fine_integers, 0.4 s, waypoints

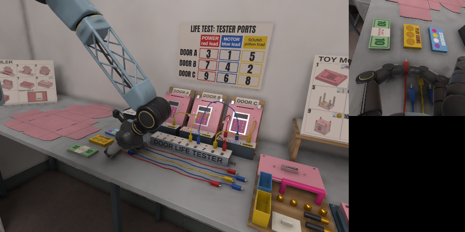R 360 523 13, -42 58 -70, 72 68 14, 6, tips 0 -17 157, 30 123 159, 0 12 159, -30 122 160. Base. Camera 375 -188 402, 27 90 -34, 96 -27 5
36007,52322,1263,-8857,-22518,-5477,583,0,-1747,15715,3034,12251,15903,0,1166,15906,-3034,12173,15959,0,0,0

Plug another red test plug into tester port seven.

35810,52118,3783,-8848,-22516,-5484,0,0,-1009,15392,3034,10914,16959,0,142,15386,-3034,10901,16936,-9,4,1
